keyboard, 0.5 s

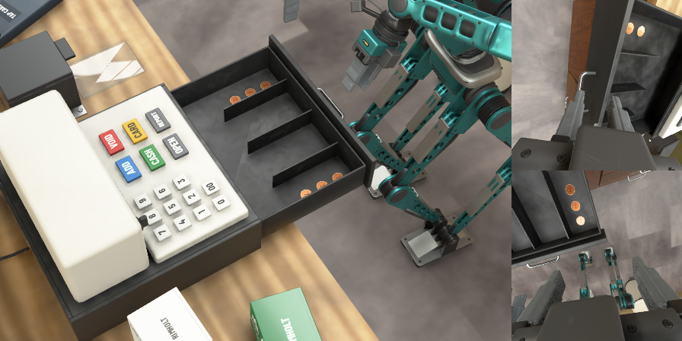R 49 1289 1269, 0 100 0, -43 0 90, 94. L 208 1370 1112, -41 88 -24, -75 -47 -46, 34. Camera 1511, 0 84 55, 100 0 0

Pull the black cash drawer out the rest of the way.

L> d7 r22 s10 z60
